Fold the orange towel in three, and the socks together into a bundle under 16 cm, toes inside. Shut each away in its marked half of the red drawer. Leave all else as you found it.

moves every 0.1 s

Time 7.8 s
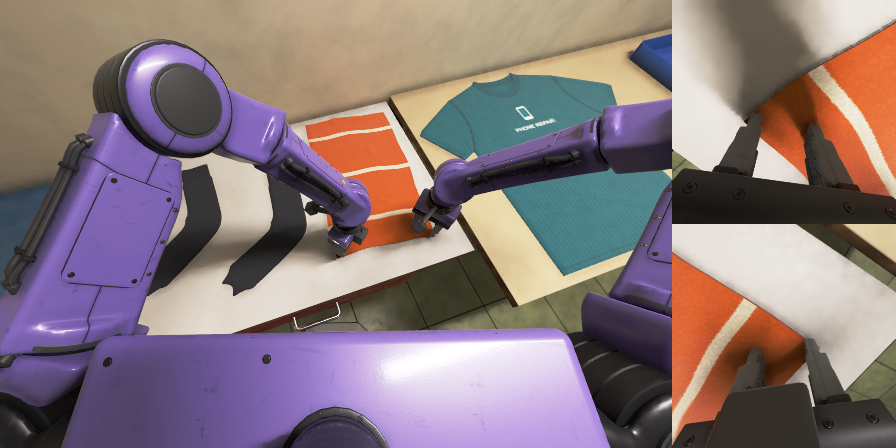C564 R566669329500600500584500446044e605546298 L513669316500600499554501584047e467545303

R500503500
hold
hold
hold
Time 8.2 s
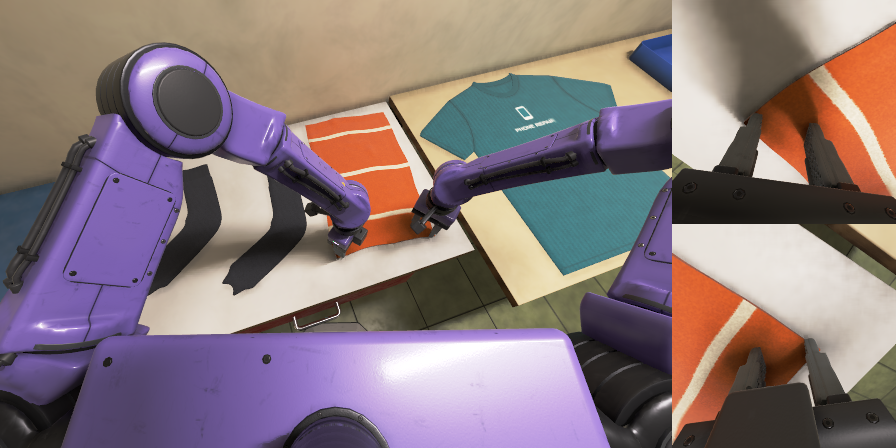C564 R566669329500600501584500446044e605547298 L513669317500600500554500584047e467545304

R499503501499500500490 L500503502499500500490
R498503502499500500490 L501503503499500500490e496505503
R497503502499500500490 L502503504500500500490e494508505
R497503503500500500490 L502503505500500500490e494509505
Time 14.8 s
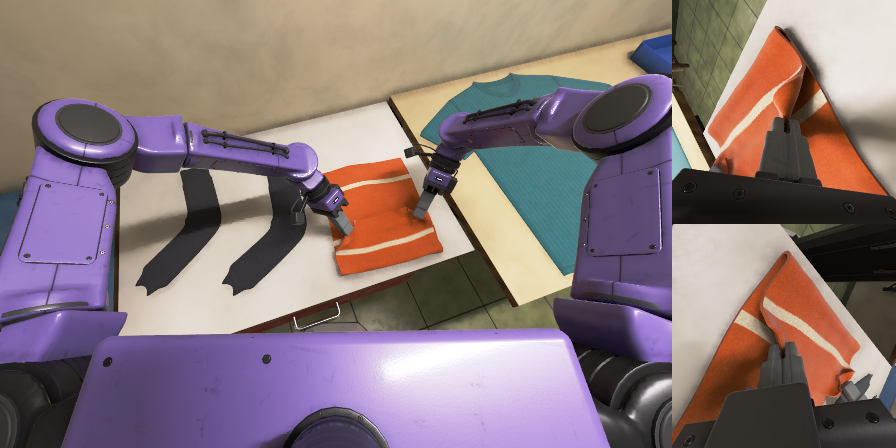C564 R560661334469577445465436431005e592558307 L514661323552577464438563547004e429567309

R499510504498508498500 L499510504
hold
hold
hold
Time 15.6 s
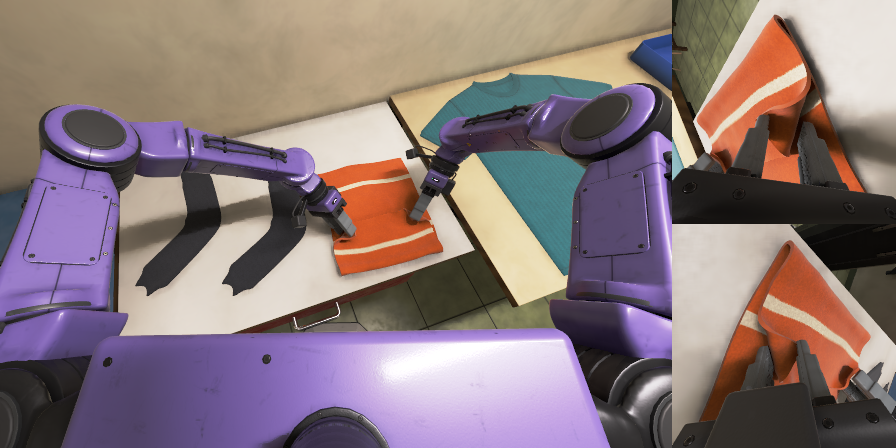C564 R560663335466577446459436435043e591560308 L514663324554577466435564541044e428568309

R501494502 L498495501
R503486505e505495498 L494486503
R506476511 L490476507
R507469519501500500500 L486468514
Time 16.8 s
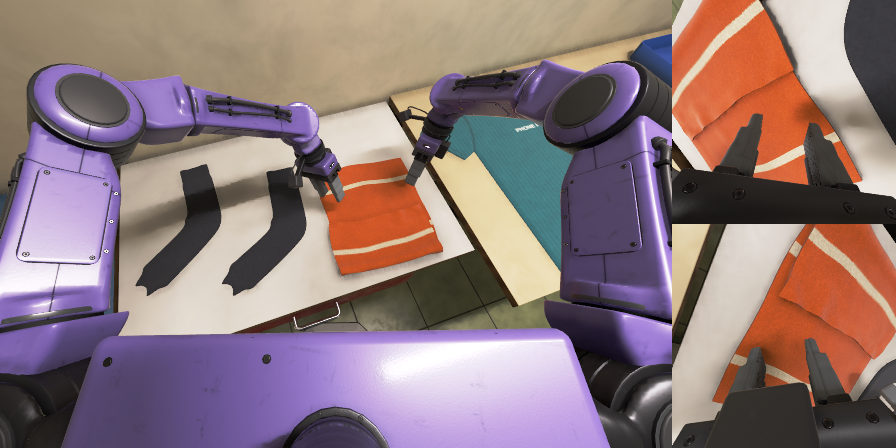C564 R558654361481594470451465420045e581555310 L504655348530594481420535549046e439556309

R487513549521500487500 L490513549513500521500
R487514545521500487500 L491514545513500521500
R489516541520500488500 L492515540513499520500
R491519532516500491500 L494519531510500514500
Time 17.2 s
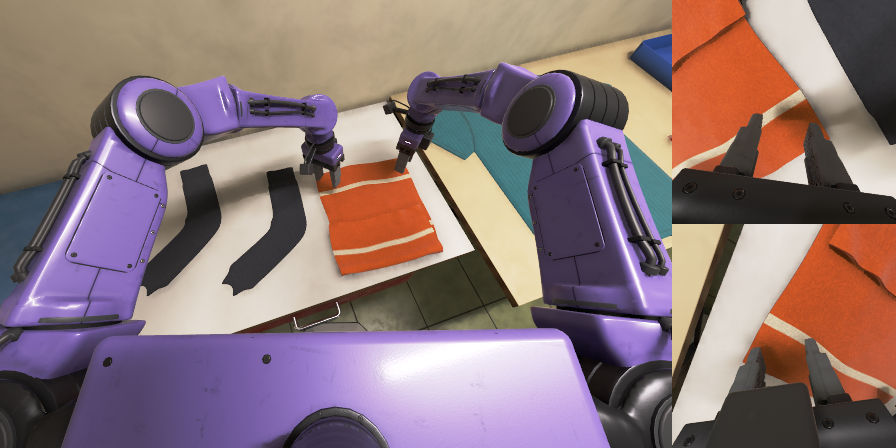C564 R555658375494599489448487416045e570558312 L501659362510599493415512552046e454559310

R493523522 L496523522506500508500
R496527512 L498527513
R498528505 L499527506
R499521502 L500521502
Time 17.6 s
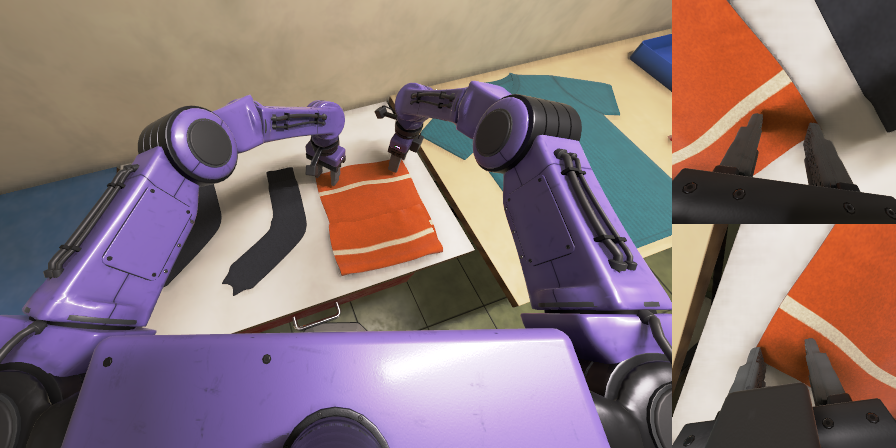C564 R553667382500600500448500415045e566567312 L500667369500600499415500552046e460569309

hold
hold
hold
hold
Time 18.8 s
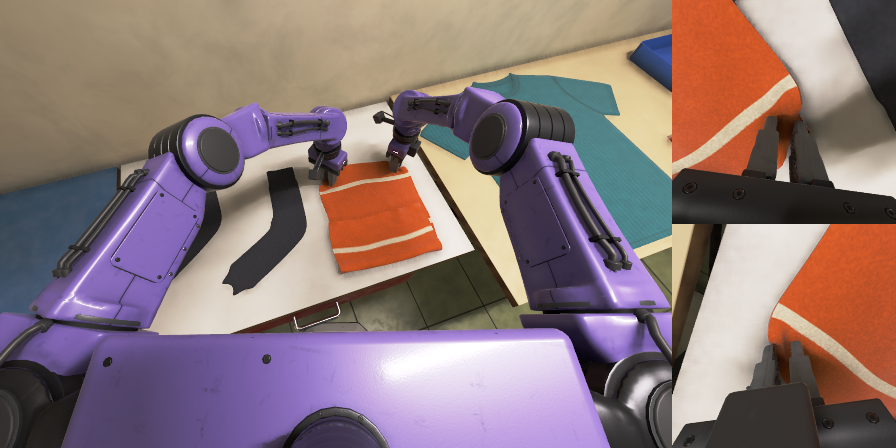C564 R552669381500600500448500415008e565567313 L501669369500600500415500552011e461570309

R499503495499500500492 L504504496500500500491
R499503496 L504504496499500500495
R498503495 L505504496499500500500
R498503495 L505504496
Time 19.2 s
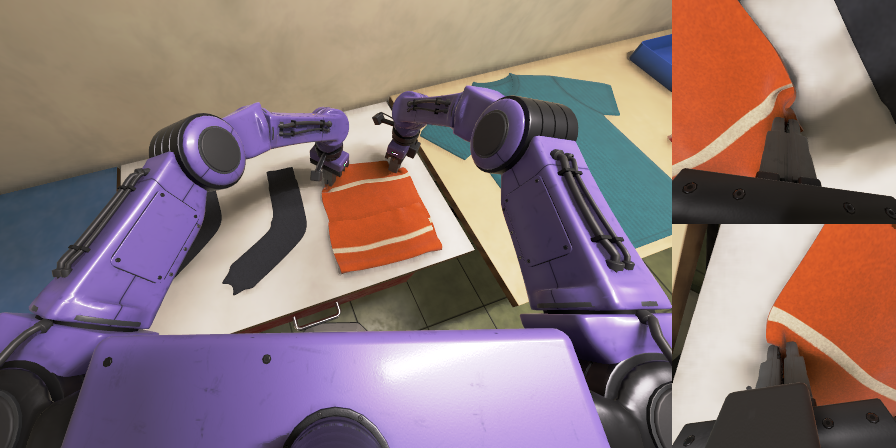C564 R551669380500600500448500415007e565566313 L503669368500600501414500552003e462570309

R498503495 L505504496
R498503495e501497500 L505504496
R498503495e503498500 L505504496
R498503496 L505504497
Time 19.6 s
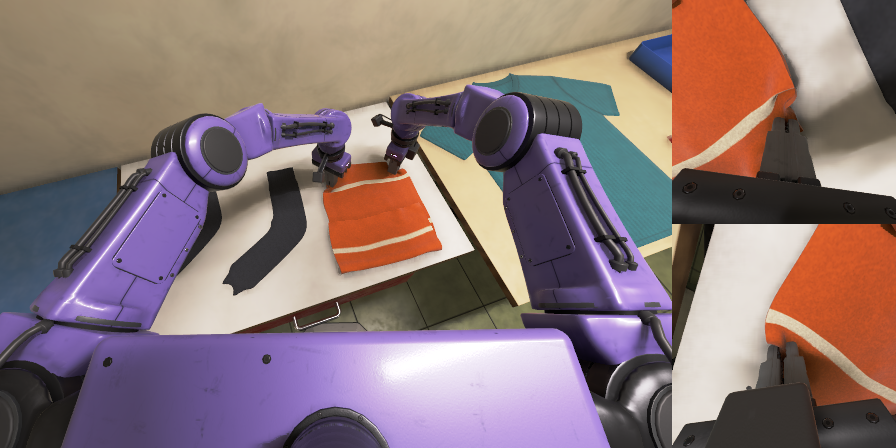C564 R551669379500600501448500415007e565565313 L504669367500600501415499552002e463570309

hold
L503504498
hold
hold
L501496499499500500540
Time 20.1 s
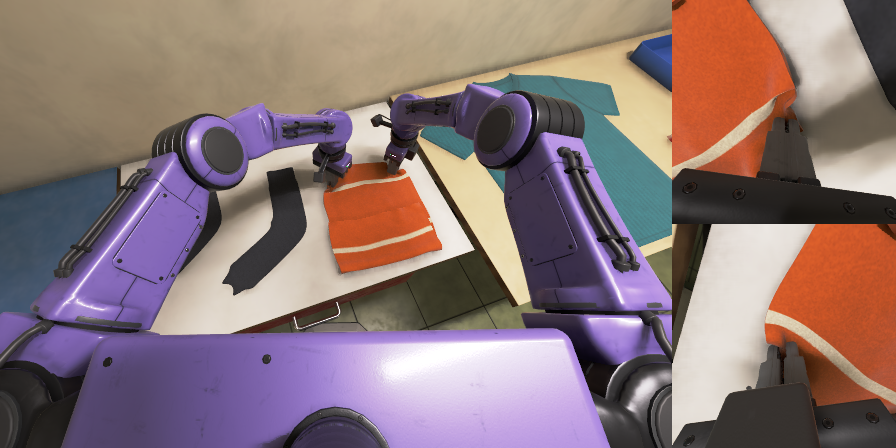C564 R550669378500600500448500415007e566564313 L504669367500600501414500552007e463570309

L500489499499500500540
L493486503500499500527
L488487505
L488492505
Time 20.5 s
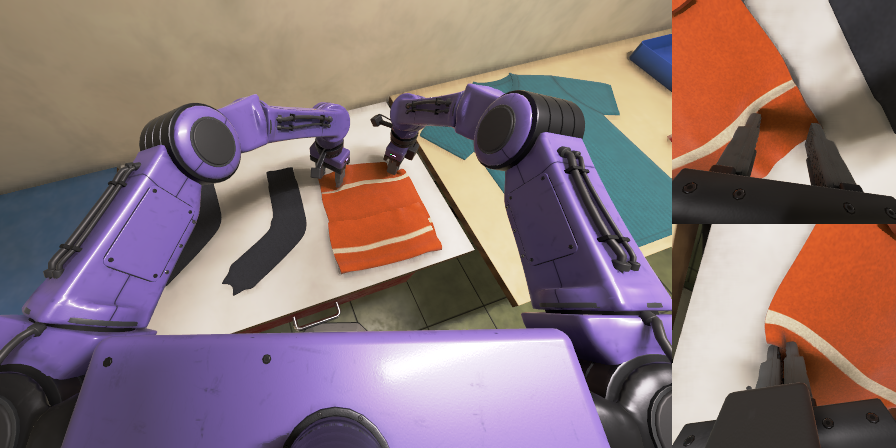C564 R550669378500600500448500415007e566564313 L502665368500600501414499551050e461566309

hold
hold
hold
L501505500
L502511500
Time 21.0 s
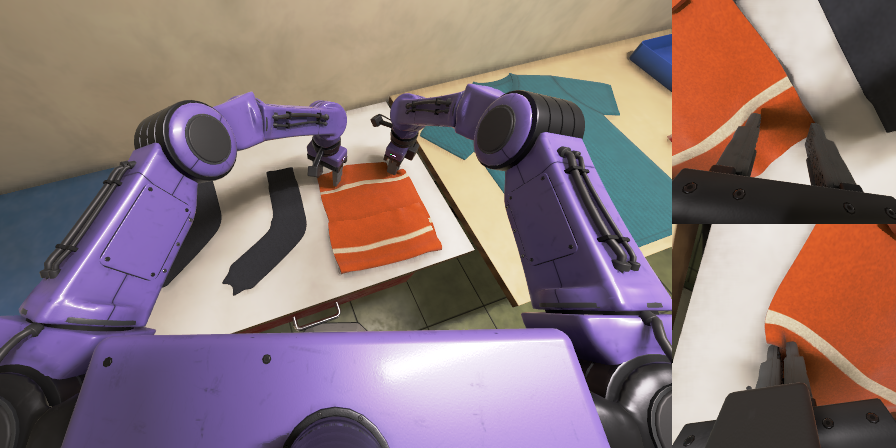C564 R550669378500600500448500415007e566564313 L501665368500600500414500551050e460565309

L502516499
L503516499
L502512499
hold
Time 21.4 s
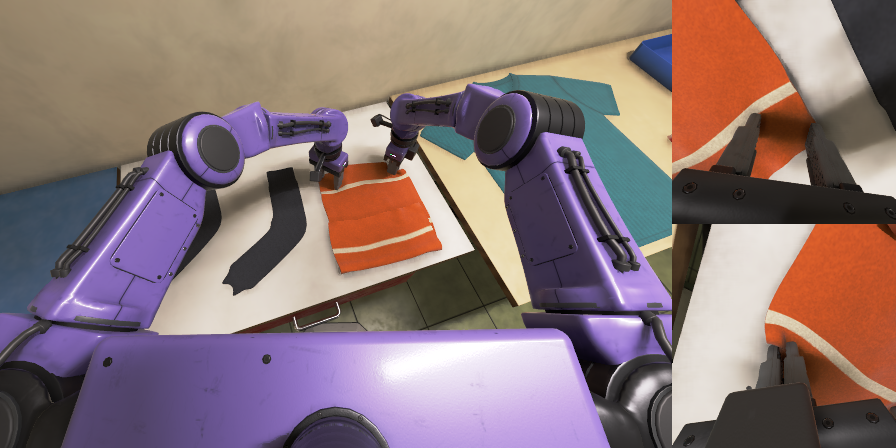C564 R550669378500600500448500415007e566564313 L502669368500600500414500551050e462569309

hold
hold
L501504499499500500490
L502504499499500500490
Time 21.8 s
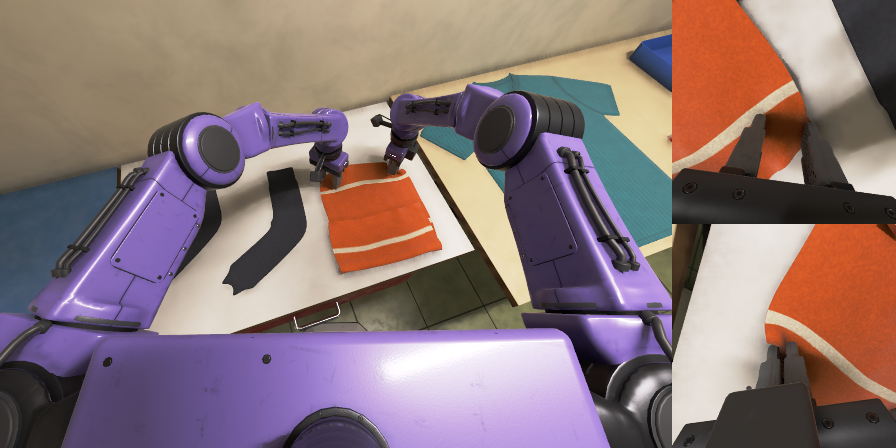C564 R550669378500600500448500415007e566564313 L502669368500600500414500551040e462569309

L503504498499500500490
L504504498500500500490
L504504498500500500490
L505504497500500500490
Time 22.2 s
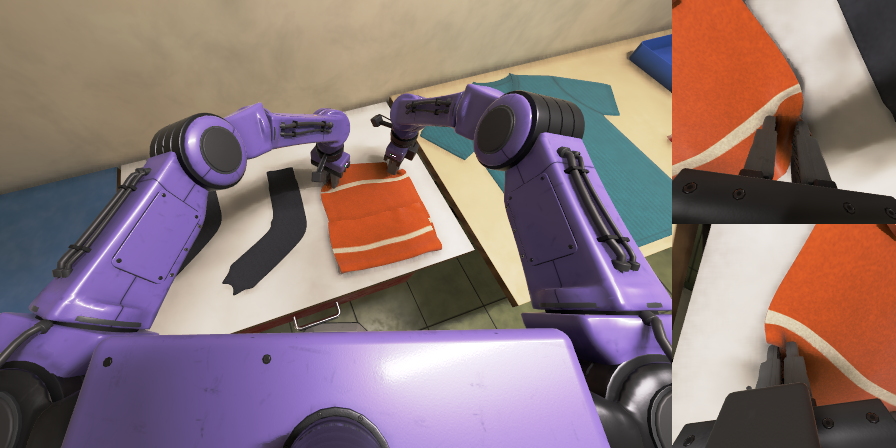C564 R550669378500600500448500415007e566564313 L503669367500600500414500551020e462570309

L504504497500500500490
L505504497499500500490
L504504497499500500494
L505504497499500500495
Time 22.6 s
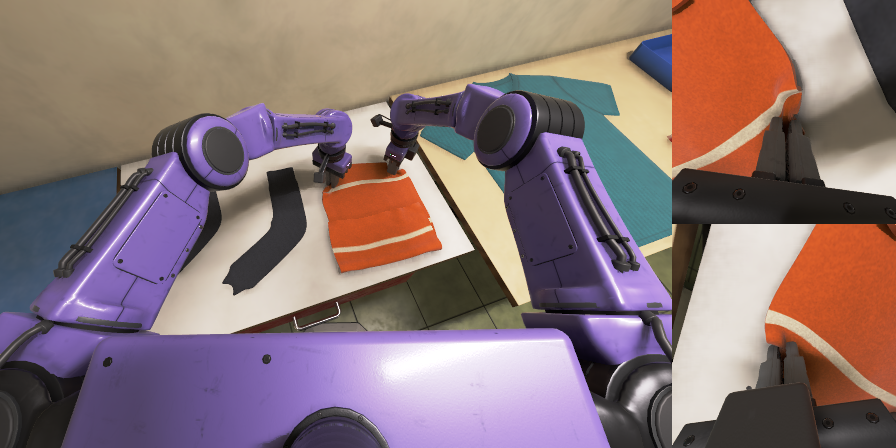C564 R550669378500600500448500415007e566564313 L504669367500600500414500551007e463569309

L505504497
L505504496
L505504496
L505504496
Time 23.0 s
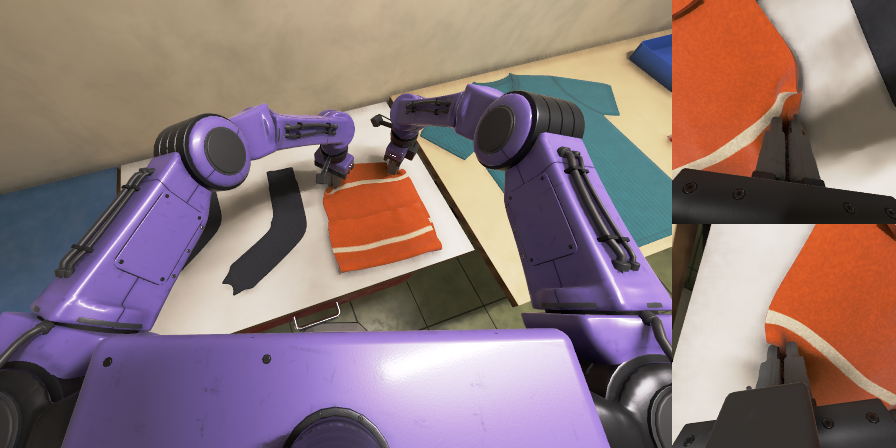C564 R550669378500600500448500415007e566564313 L505669366500600500414499551007e464569309

L504504497
L504504497
hold
hold
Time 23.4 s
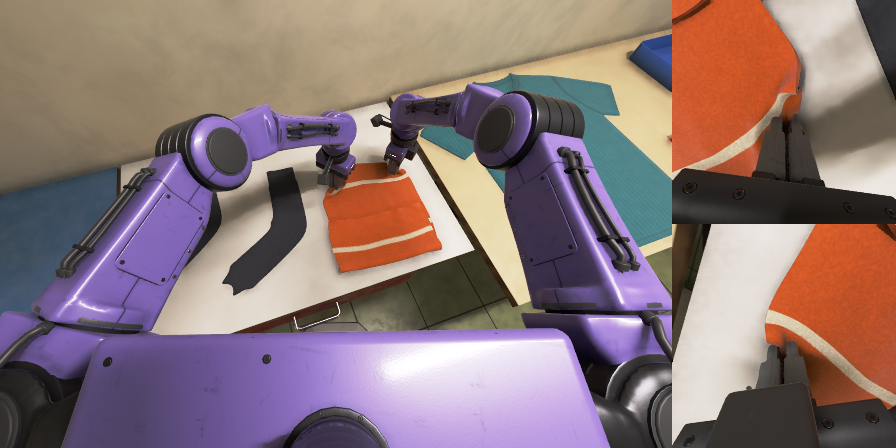C564 R550669378500600500448500415007e566564313 L506669366500600500414499551007e464569309

L502504498
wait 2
R501493496503494501500 L502494496502506500500e494487500
R502483493505488501500 L502484493505511501500e493473501
R503473490508483502495 L503474490508517502500
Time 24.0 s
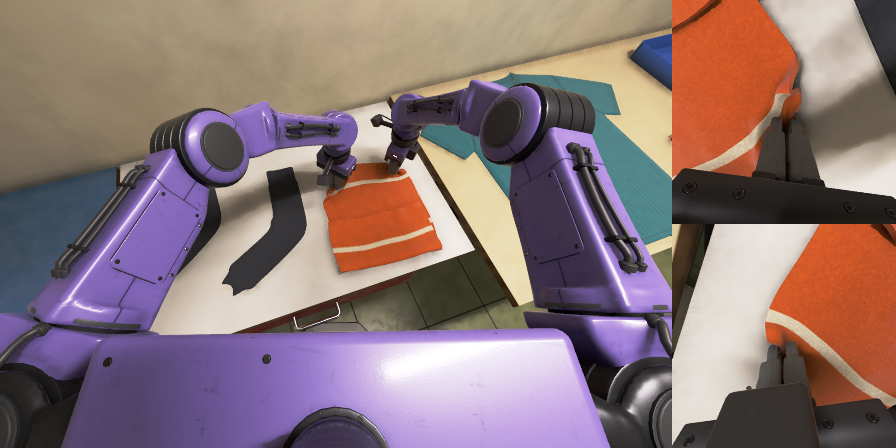C564 R550667377499600503452502412006e567560311 L507667364499600502416498555007e463566308

R504467488509481502500 L503468488510519502500
R504467484510480503500 L504469485510521503500
R505469481510479503500 L504472482510521503500
R506473478510479503500 L505475479510521503500
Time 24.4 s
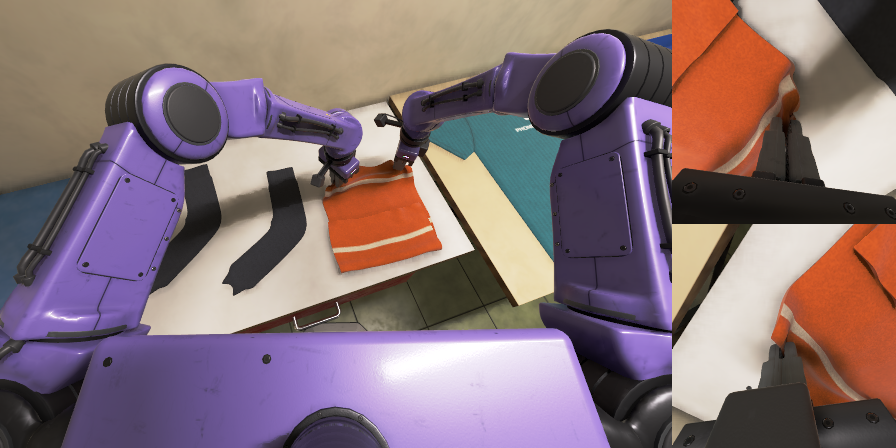C564 R552657373495599513472511405003e573544308 L508658360498599514431489571007e463551306

R506477475510479502500 L506478476510520503500
R507480471510479502500 L507481473510520503500e506463483
R508483468510479502500 L507484470510520503500e504468483
R509485466510479503500 L508486468510521503500e502472485
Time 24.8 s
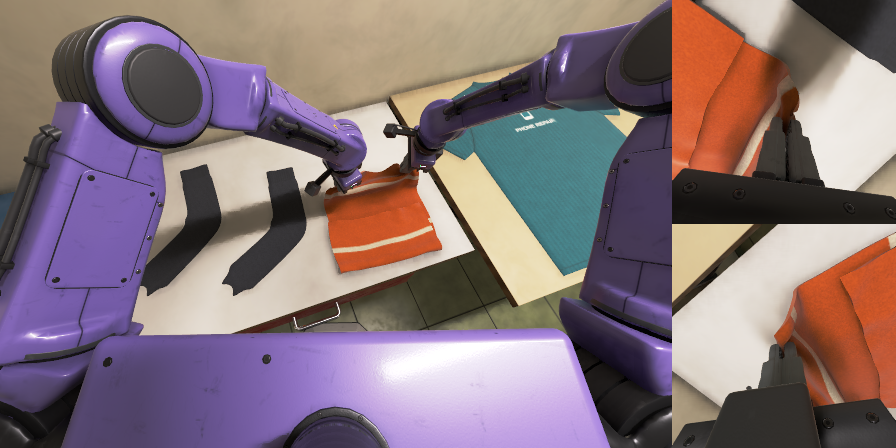C564 R554650364488597523495523403003e580533301 L510651352500597526449478583007e465538301

R509489464510479503500 L508489467510521503500e502476485
R509492463510479503500 L509492466509521503500e503479486
R509495462510479502500 L509495465509520503500e504483487
R509498463509480502500 L509498464510520503500e506487489
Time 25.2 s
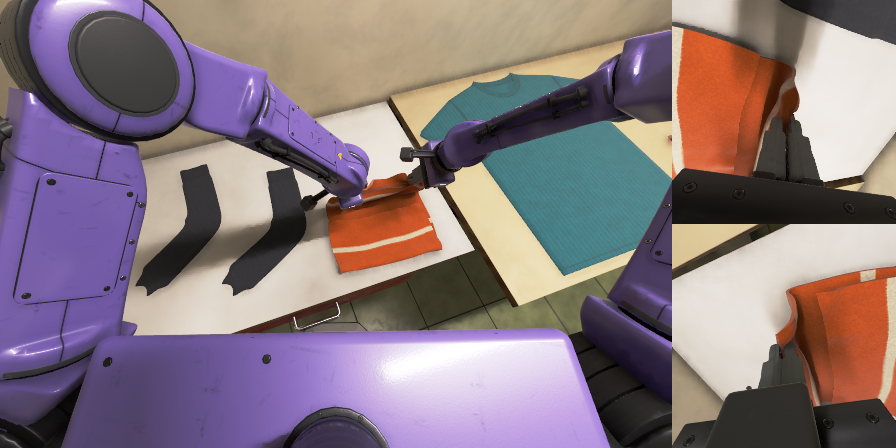C564 R557647352479593530517534408003e590526293 L513648341504593536471467590007e466530296

R509501463509480502500 L509501465510521503500e506491492
R509505464510480503500 L508505466510521503500e503498497
R509508466510479503500 L509507468510521503500e498505504
R508512468510479503500 L508510470510521502500e493513511
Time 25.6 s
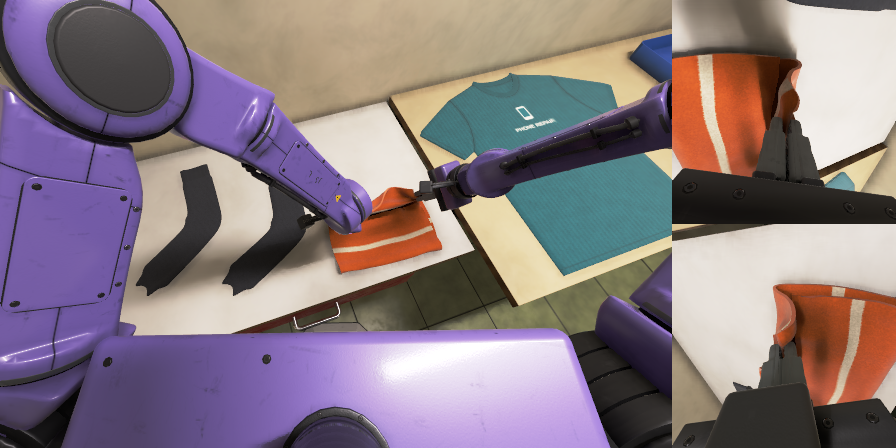C564 R560648340469588534536545418003e600525288 L515649329510589545493456589007e467529294

R507514471510479502500 L508512472510521502500e490519516
R506517473510479502500 L507515475510521502500e490525519
R505519476510479502500 L506517478510521502500e490529520
R504521480510479503500e547539481 L505519482510520502500e490534521
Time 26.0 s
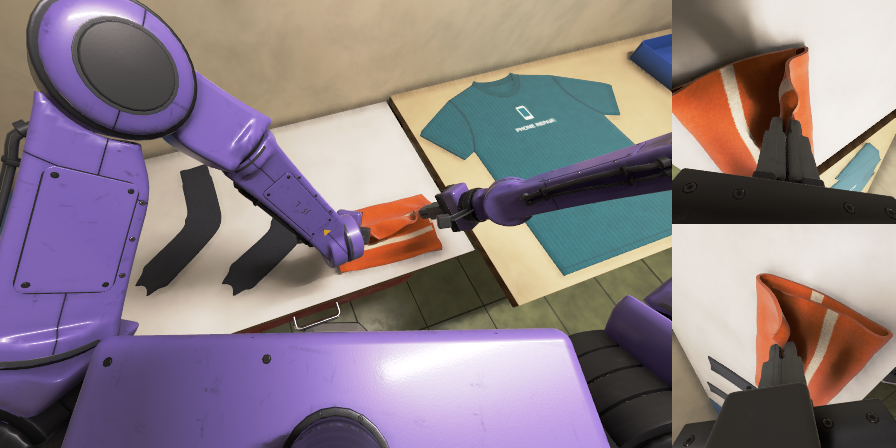C564 R562652331458583535553554435003e612532283 L518653321520584551515446583007e464535300

R504522484510480503500e546545478 L505521485510520502500e490536520
R505523488510481502500e526534492 L504522488510520502500e493535516
R504523490509482502500e507522506 L503521490510519502500e494533513
R502517492507486501500e495510512 L501516493507514502500e496524509
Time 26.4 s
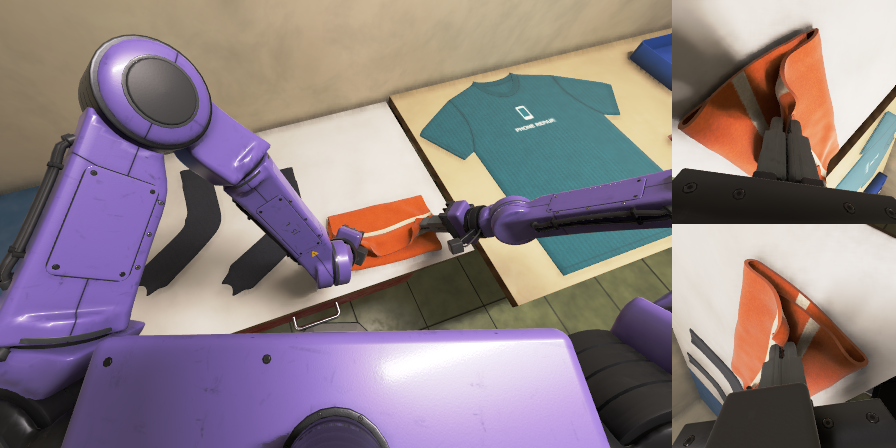C564 R563659327449579535562562452003e622544280 L519659317528579554532439573006e461547305

Re496505508
hold
R500501499 L500500499501501500500
R500501499500499500500
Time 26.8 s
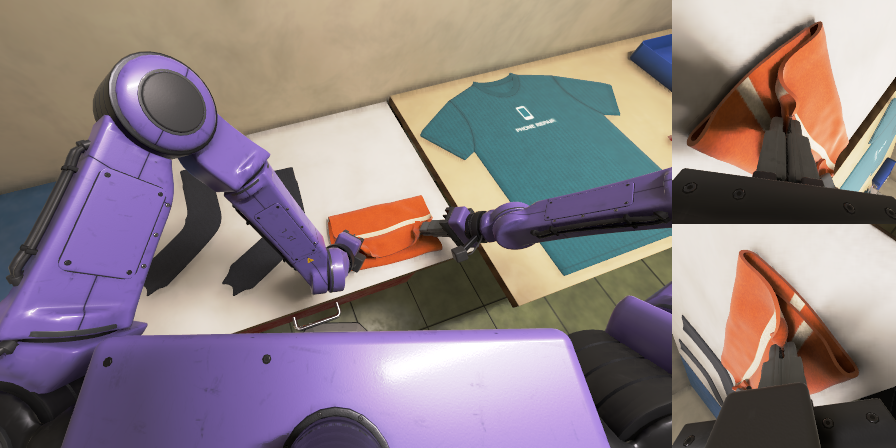C564 R564662325445577533566564461003e622545282 L519662315533577555539436566006e460550307

L500500500
hold
hold
hold
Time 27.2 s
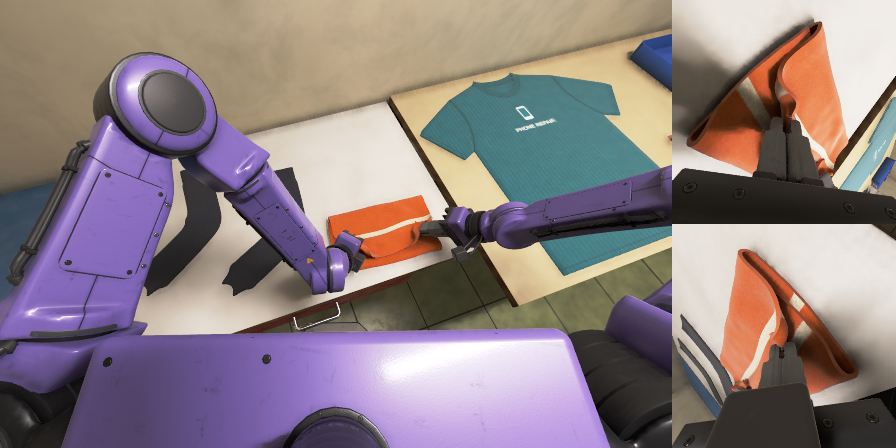C564 R564663325445577532566564461003e621545282 L519662315533577555539436566006e460550306

R501498500500500500537 L500499499500500500534
R501497500 L499497499
R501496499 L499496499
R501494498 L498494498
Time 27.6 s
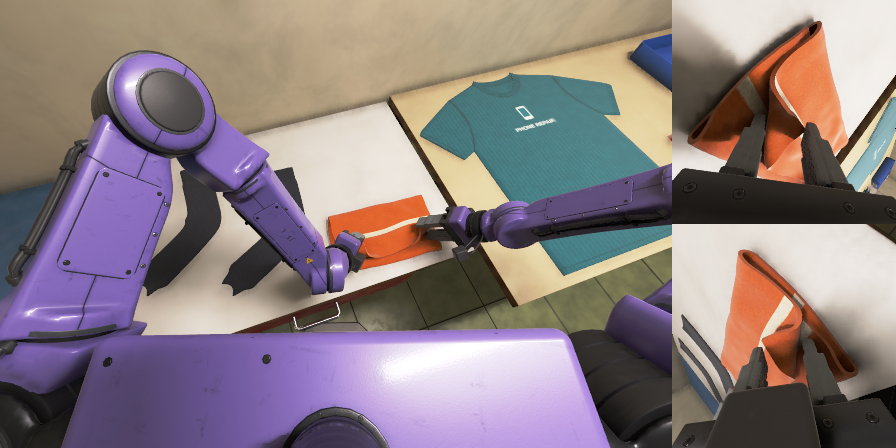C564 R564662325445577532566564461040e620544282 L519662315533577555539436566040e460550306

R506485496 L496485494
R511475494 L493475490
R517465496500499499500e476455493 L489466490499499500500
R520462499500496496500 L485463495496496501500
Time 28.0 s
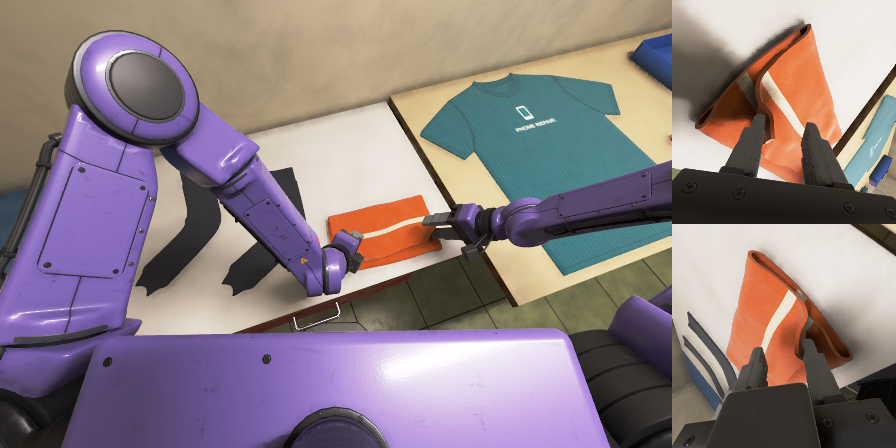C564 R567655324445577532566564461040e616535281 L517655313533577555539436566040e457544305

R521468503498488488500 L482469505488488502500
R520478507496480479500 L479478514480480504500
R520485511495473473500 L478485523473473505500e488464480
R520489515494471470500 L477488529470470505500e488474484
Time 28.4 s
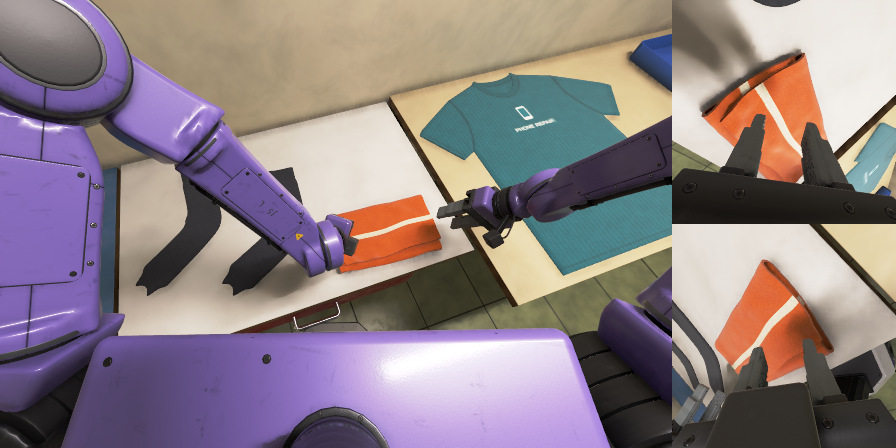C564 R574646326455587521583549473040e594520286 L510647316520587545528451582040e451531300

R521490517494470469500 L479488533469469504500e479491495
R522490518494470469500 L481488533469469504500e470510507
R521490519495471470500 L482488531469471503500
R519490519496473473500 L482490527471474503500
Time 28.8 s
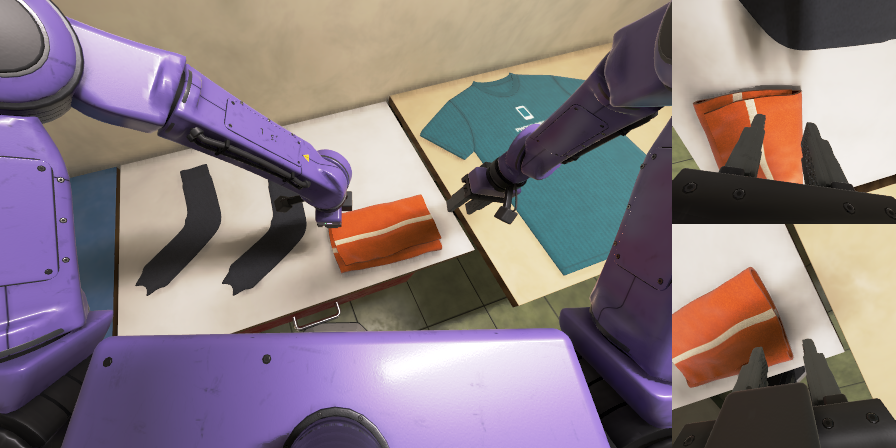C564 R581643331483598504599517502040e565518291 L504643327503598518497482598040e443531300

R513493514497481481500 L487493518479482502500
R508496507498490489500
hold
hold
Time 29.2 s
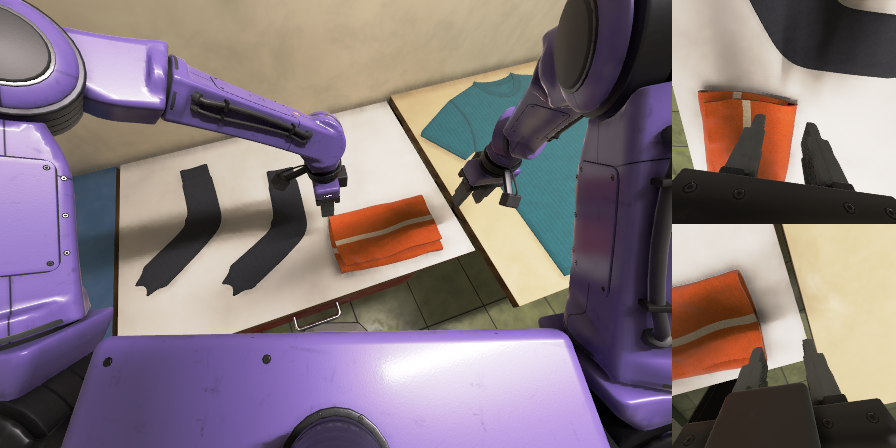C564 R585641334500600500598500519040e553521292 L501641331500600500482500598040e439536302

hold
hold
hold
hold
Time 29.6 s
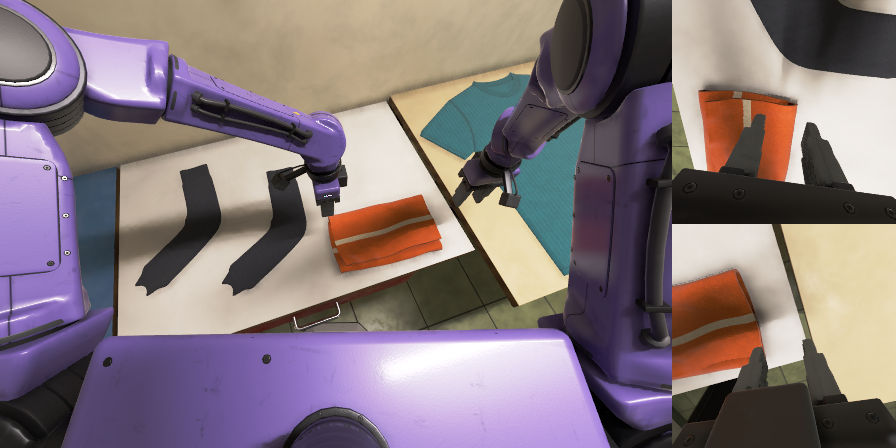C564 R585641334500600500598500518040e553521292 L500641331500600500482500598040e439536302

L499500500
hold
hold
hold
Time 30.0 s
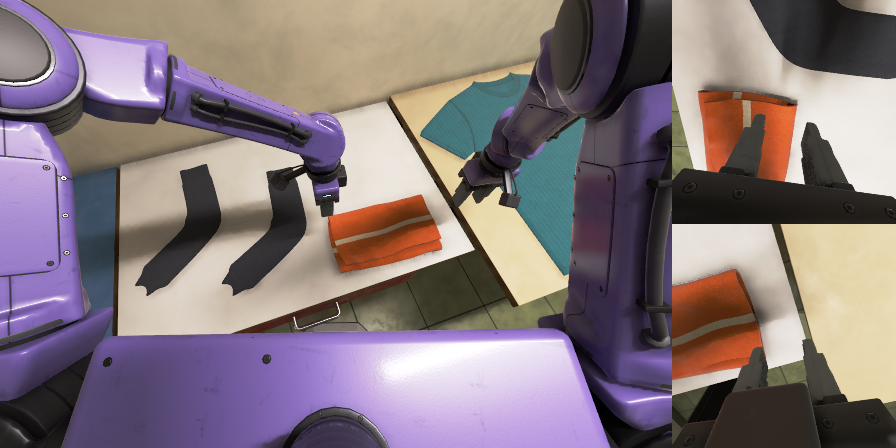C564 R585641334500600500598500518040e553521292 L500641331500600500482500598040e439536303

hold
B501500506
B504500517
B507500530
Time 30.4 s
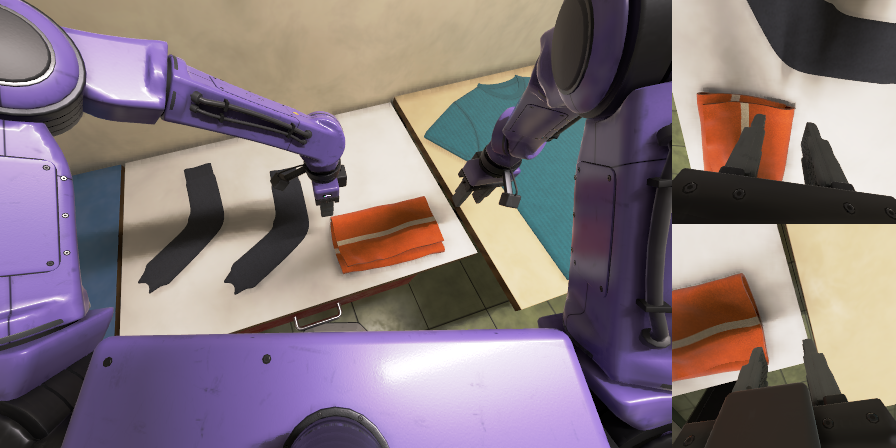C564 R585641335500600500598500518040e553521292 L500641332500600500482500598040e439536303

R498500502 L498501501500499500500 B509500543
R497500502 B512501554
B514501564
B516501571
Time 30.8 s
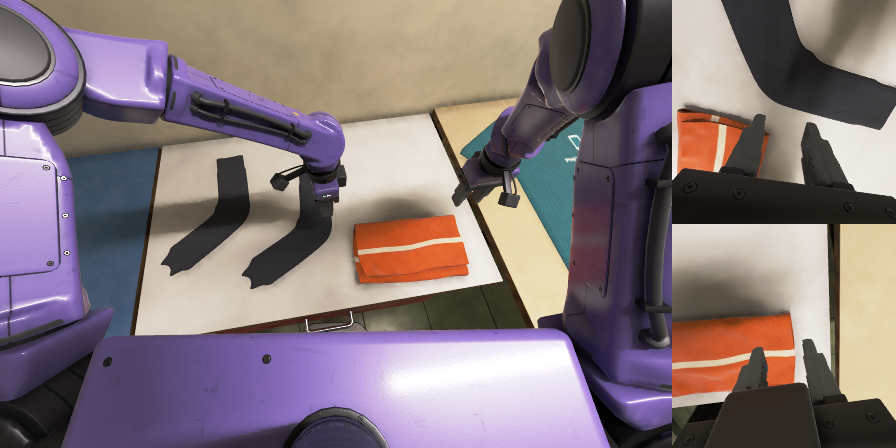C564 R584641335500600500598500518040e554521290 L500641331500600500481500598040e441536303

R499500501500499500500 B517501577
Re504498500 L499499500 B518501581
B518502584
B519502585
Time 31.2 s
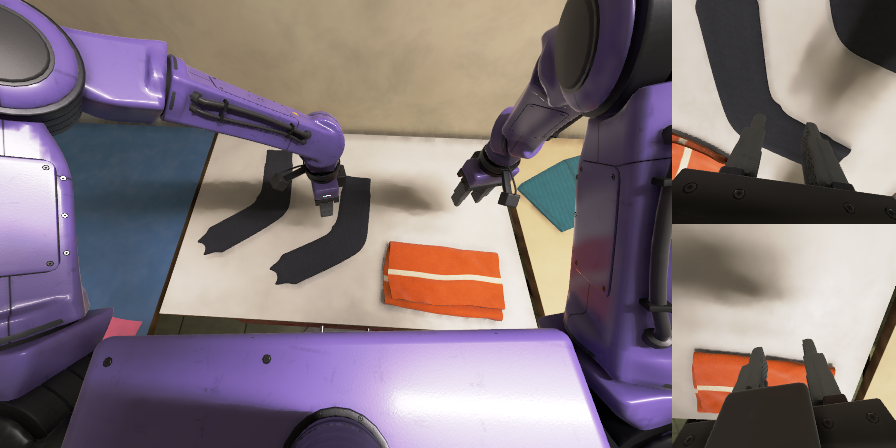C564 R584641335500600500598500519040e555521289 L500641331500600500481500598040e441536303

B519502582
B517501577
B516501571
B514501563
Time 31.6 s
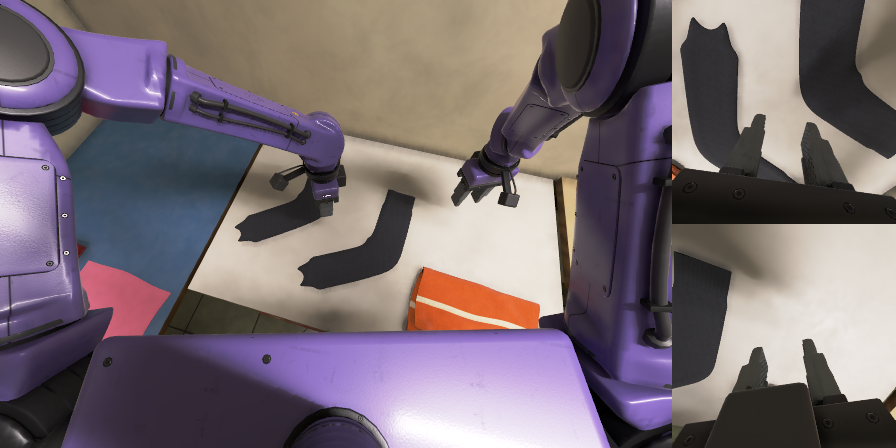C564 R584641335500600500598500519040e555521290 L500641331500600500481500598040e441536303

L501500499 B512501554
B510501543
R501499498 B507501531
B504501517
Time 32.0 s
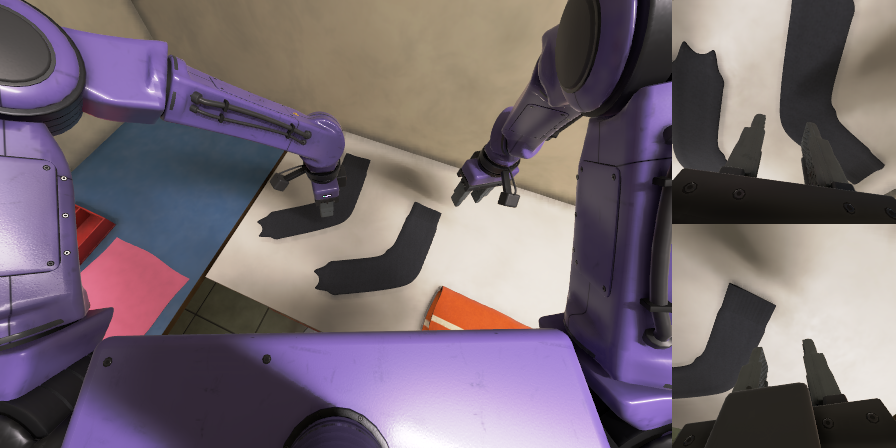C564 R585641334500600500598500519040e554521291 L500641331500600500481500598040e440536302

L502499499
R502500498501501500500
hold
hold
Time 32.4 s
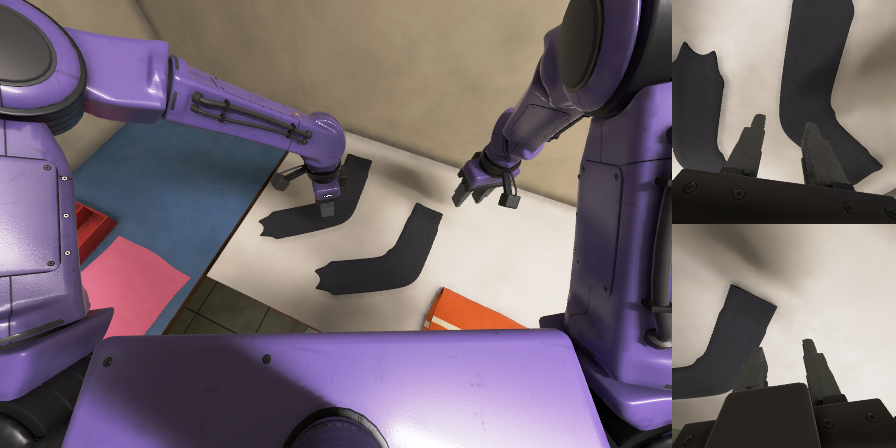C564 R585641334500600500598500518040e553521292 L500641332500600500481500598040e439536303

R500500501500500500500
hold
L500500500
hold
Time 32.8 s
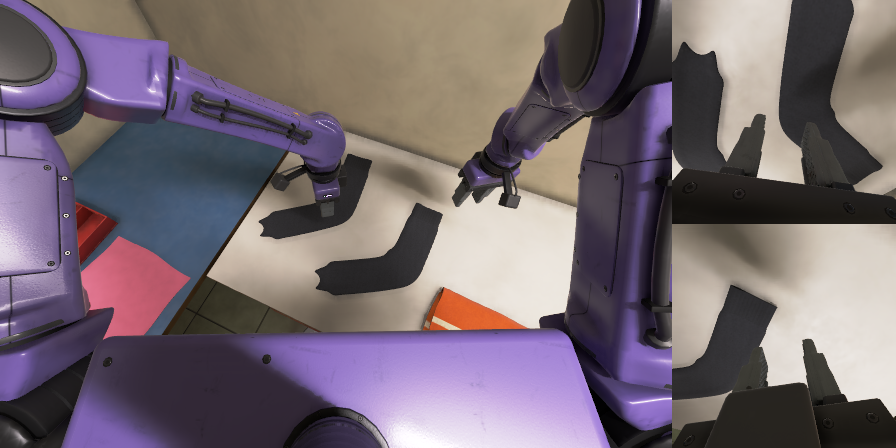C564 R585641334500600500598500519040e554521292 L500641332500600500481500598040e439536302

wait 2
B500500500
R499501501501500500500
R495503506503500501500
R488507513506500503500
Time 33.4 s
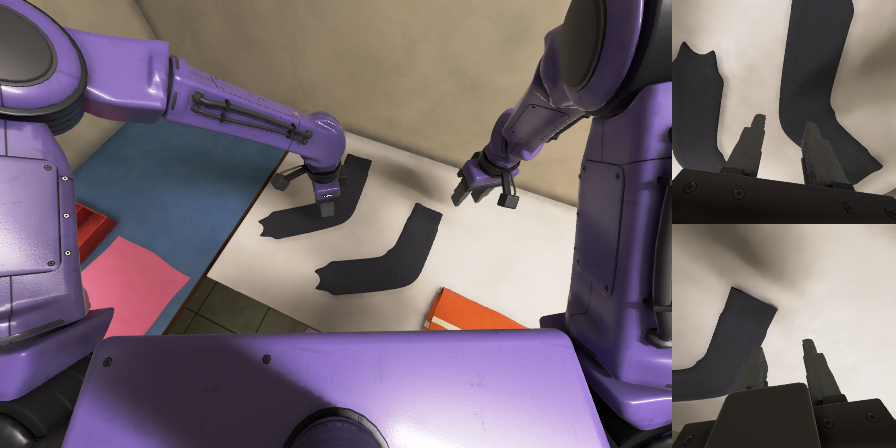C564 R584642336500600502598500519040e554521292 L500641332500600500481500598040e439536303

R480510523510500505500
R473513532514500506500e514504506
R467513539517502507500e516505508
R463513544519505507500e520506509
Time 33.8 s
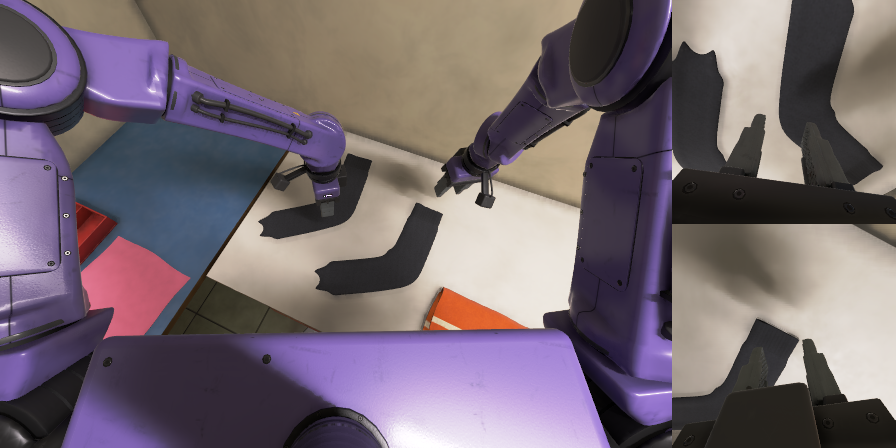C564 R575646346493598517598504518040e558522294 L500641332500600500481500598040e439536302

R462510546521508506500e525507509
R465508545520512505500
R469504541517516503500
R475502533513520501500e535511509
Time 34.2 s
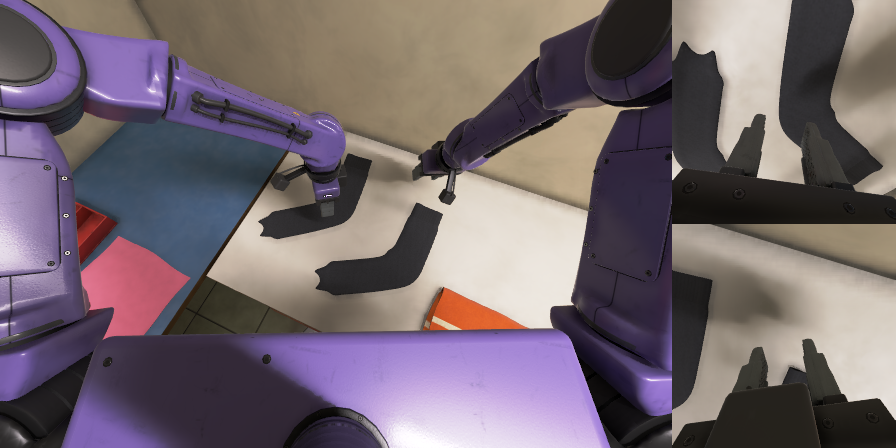C564 R564649360492592538600506506040e565525297 L500641331500600500481500598040e439536302

R480500524507522500500e536512508
R484500512500523499500e539513507
R487500500493522499500e538514505
R488500489487520500500e533515504
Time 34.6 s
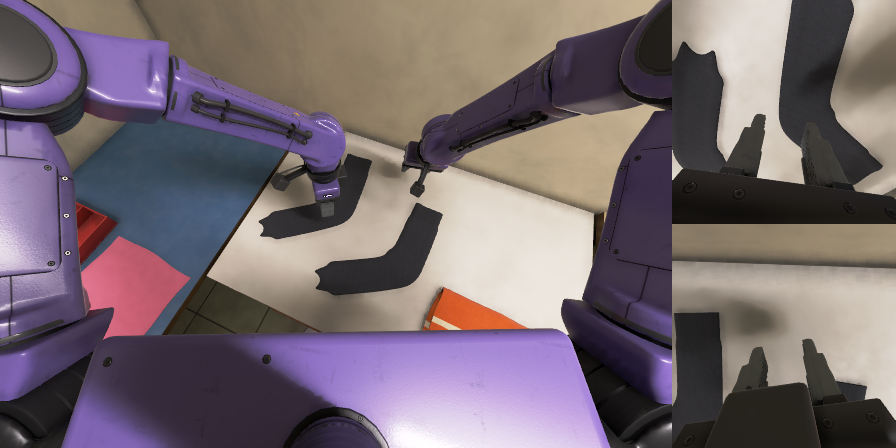C564 R559649364503592539598505480040e577529299 L500641332500600500481500598040e439536302

R489499481482516501500e529514503
R488496476479512502500e528514502
R488493474478507503500e526513501
R489492474479504504500e523512500
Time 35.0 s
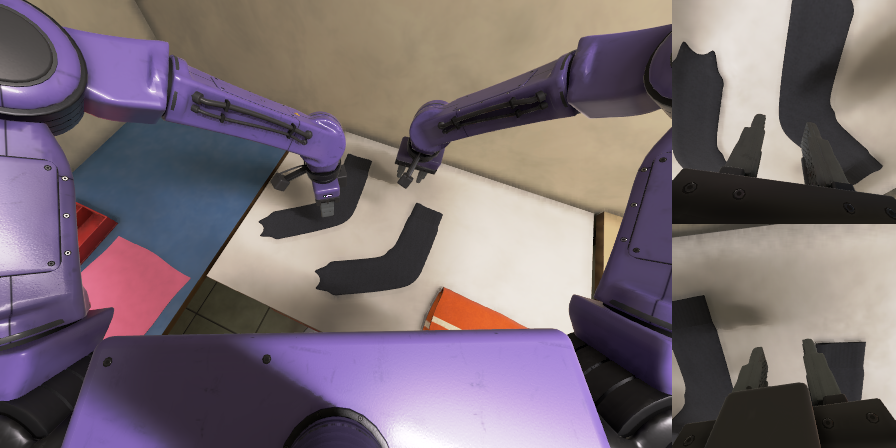C564 R555648358506598520595501467040e586533300 L500641332500600500481500598040e440536303

R490491477482501505500e519510499
R492492482486499504500e515509499
R494493488490499503500e510506499
R496496493494499502500
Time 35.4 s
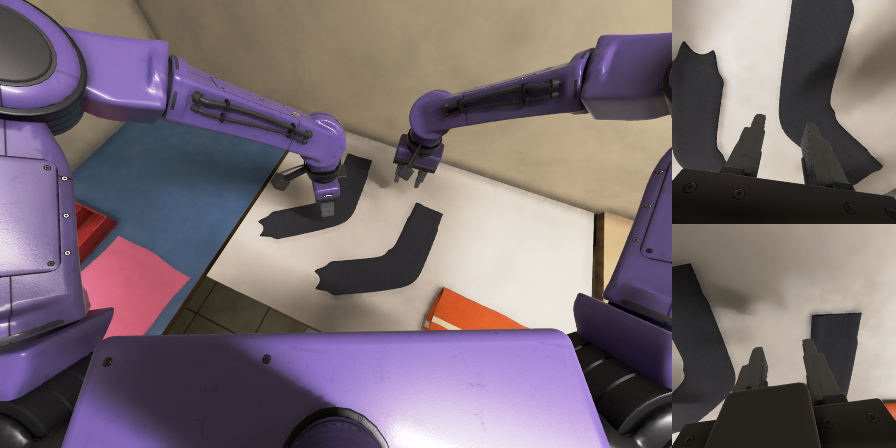C564 R552645351501600502594500467040e591536300 L500641332500600500481500598040e439536302

hold
hold
hold
R489505507500500500497 L491506501500500500497
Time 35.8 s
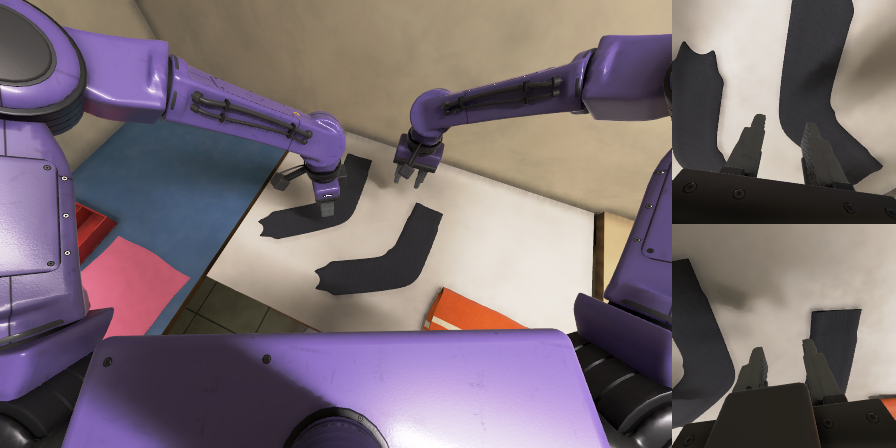C564 R552645351500600500595500467040e592537300 L500641332500600500481500598040e439536302

R477510515 L482513502500499500500
R462517524 L470521504
R452521530 L462527505500498500500
R446524534 L458530505500498500500
